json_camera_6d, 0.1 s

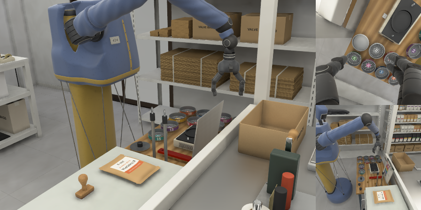R 370 -71 1723, 3 94 35, -99 -2 13, 113, tips 0 -70 178, 15 65 179, -15 65 179. Base. Camera 1556, -4 -93 -36
{"arm": {"position": [0.370, -0.071, 1.723], "rotation": [-0.130, 0.350, -0.928, -0.991, -0.022, 0.131], "gripper": 0.113, "thumb": [0.000, -0.070, 0.178], "index": [0.015, 0.065, 0.179], "middle": [-0.015, 0.065, 0.179]}, "base": [0.000, 0.000, 0.000]}

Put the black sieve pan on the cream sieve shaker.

{"arm": {"position": [0.392, -0.014, 1.731], "rotation": [0.087, 0.347, -0.934, -0.996, 0.063, -0.069], "gripper": 0.108, "thumb": [0.000, -0.067, 0.177], "index": [0.015, 0.066, 0.178], "middle": [-0.015, 0.066, 0.178]}, "base": [0.000, 0.000, 0.000]}
